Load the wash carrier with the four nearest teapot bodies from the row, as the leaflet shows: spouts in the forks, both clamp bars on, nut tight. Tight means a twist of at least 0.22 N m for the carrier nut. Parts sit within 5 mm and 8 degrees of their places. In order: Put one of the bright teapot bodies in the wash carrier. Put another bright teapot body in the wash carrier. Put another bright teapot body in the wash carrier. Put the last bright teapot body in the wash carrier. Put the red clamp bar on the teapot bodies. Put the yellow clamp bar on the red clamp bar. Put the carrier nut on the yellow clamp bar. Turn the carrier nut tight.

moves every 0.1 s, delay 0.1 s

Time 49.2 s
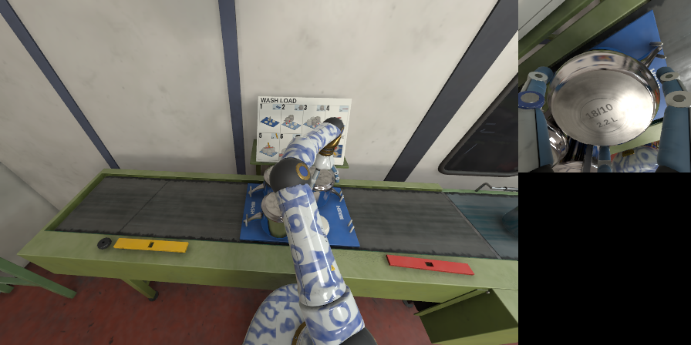C542 R562643398499600500544500410142t500414644i575543644m425543644e517574331

R500489500
R500479499
R501472499
R503467499
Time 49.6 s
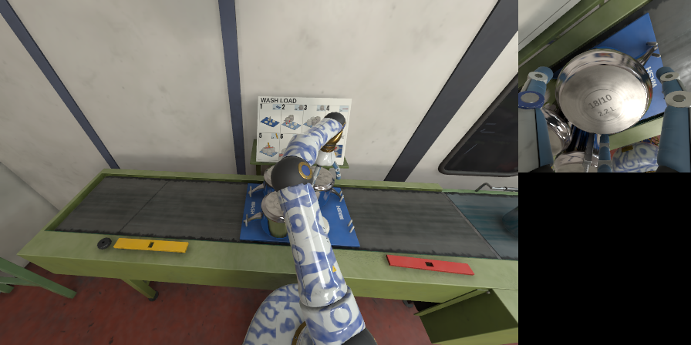C542 R562636398499600500544500410142t500413644i575543645m425543644e518572330

R506468499
R511477499
R516487499500499500500
R521498499e512504505
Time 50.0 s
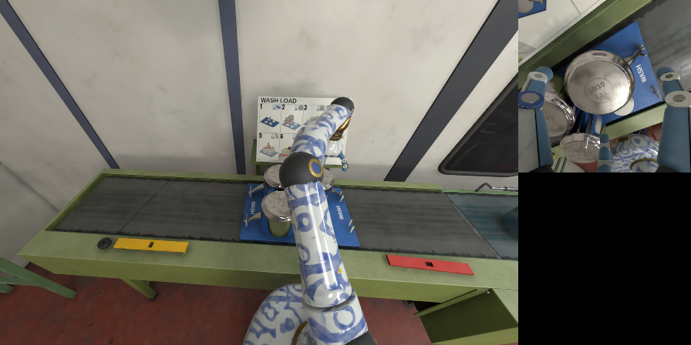C542 R566625397499600500544500410142t500413644i575543645m425543644e522568329

R522506499
R517508499
R511506499
R505503499
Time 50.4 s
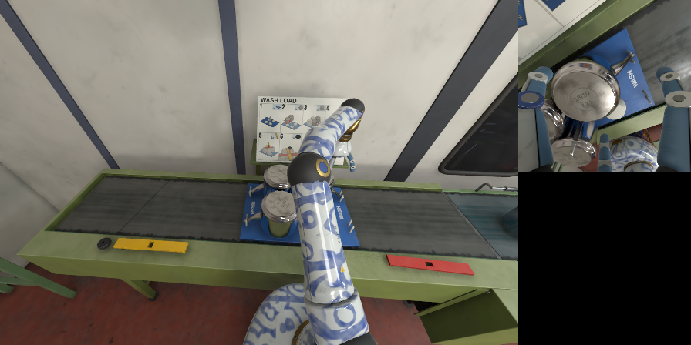C542 R574626397499600500545501411142t500413644i575543645m425543644e527570330

hold
hold
hold
B500498500
B499494500
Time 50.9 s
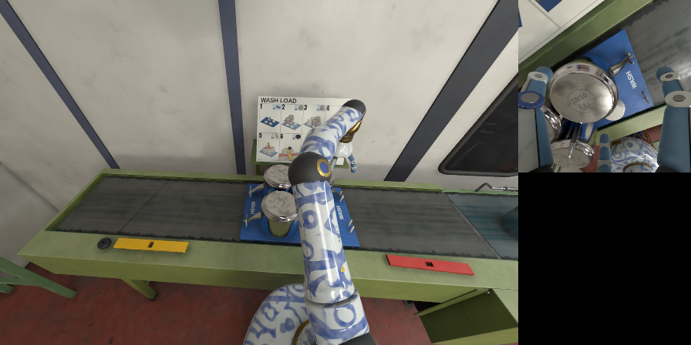C542 R574627397499600500545501411142t500413644i575543645m425543644e528570331

B497488500
B496482500
B494476500
B493470500
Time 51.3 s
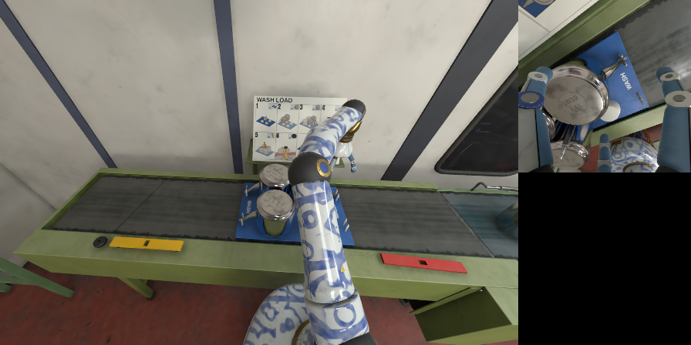C542 R574627397499600500545501411142t500413644i575543645m425543644e527570331

R501500499 B492465500
B491460500
B490456499
B490452499
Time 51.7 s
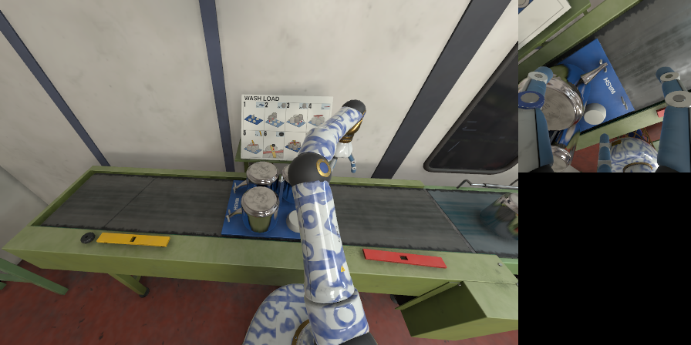C542 R575627397499600500545501411142t500413644i575543645m425543644e525570331

B489449500
B488447500
B487446500
B488446500
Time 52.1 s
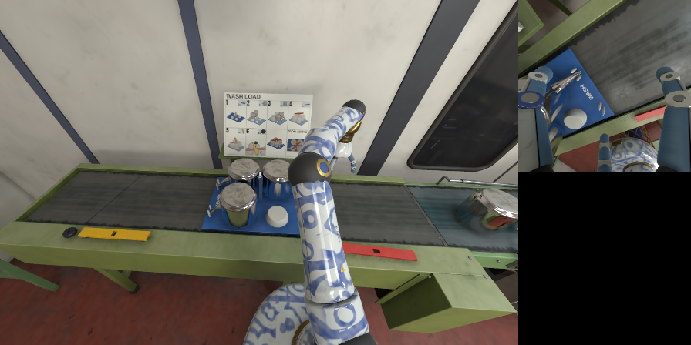C542 R574627397499600500545501411142t500413644i575543645m425543644e525570332

B488445500
B488446499
B488448499
B489451500
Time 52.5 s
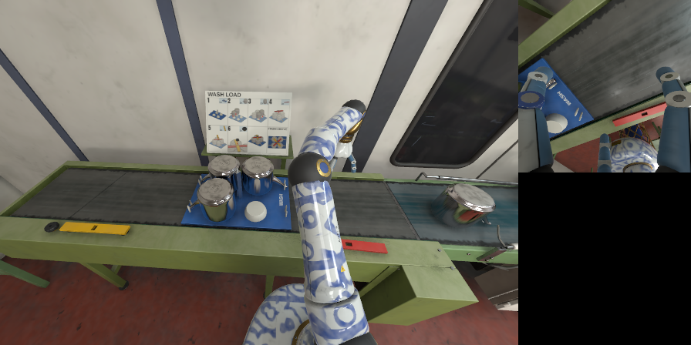C542 R574627397499600500545501411142t500413644i575543645m425543644e525570332

B490454500
B490458500
B491463500
B493467500
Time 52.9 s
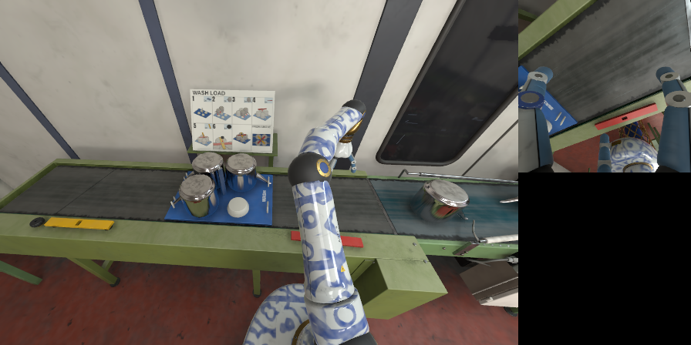C542 R574627397499600500545501411142t500413644i575543645m425543644e525570331

B494472500
B495479500
B497485500
B498491500
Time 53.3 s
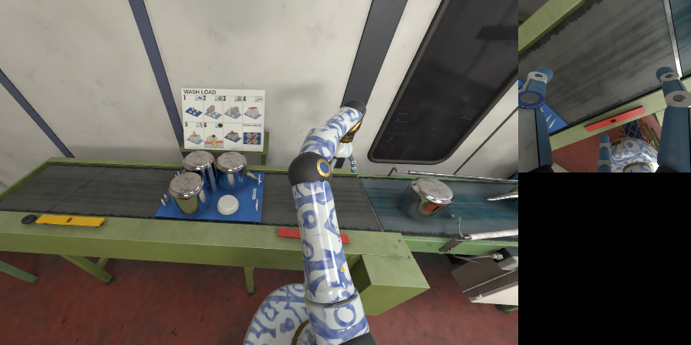C542 R574627397499600500545501411142t500413644i575543645m425543644e527570331

B499496500
B500494499
B500487500
B499478500
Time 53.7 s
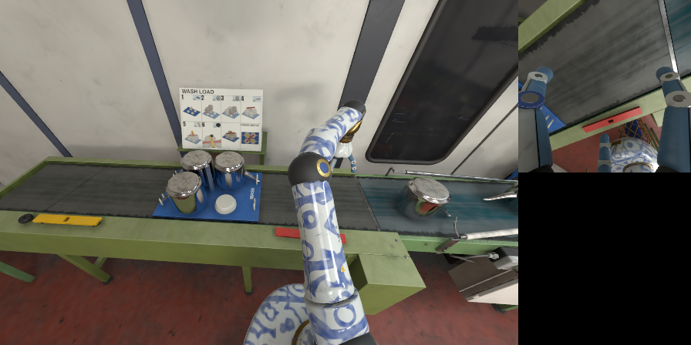C542 R575627397499600500545500411142t500413644i575543645m425543644e528570331

B498471500
B498464500
B498458500
B498452500
